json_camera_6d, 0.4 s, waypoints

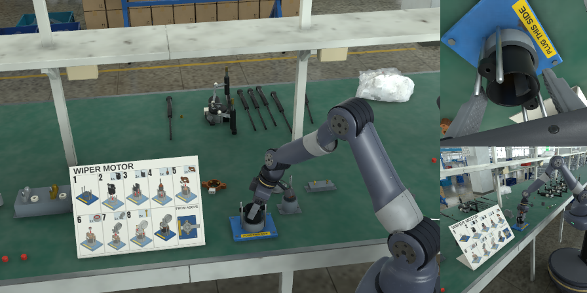R 113 210 1769, -32 77 56, -22 52 -83, 70. Base. Camera 1200, -2 -85 -53
{"arm": {"position": [0.113, 0.210, 1.769], "rotation": [0.923, 0.384, -0.001, -0.216, 0.516, -0.829], "gripper": 0.070}, "base": [0.000, 0.000, 0.000]}

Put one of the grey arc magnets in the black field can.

{"arm": {"position": [0.146, 0.144, 1.765], "rotation": [0.913, 0.403, -0.070, -0.305, 0.557, -0.772], "gripper": 0.070}, "base": [0.000, 0.000, 0.000]}
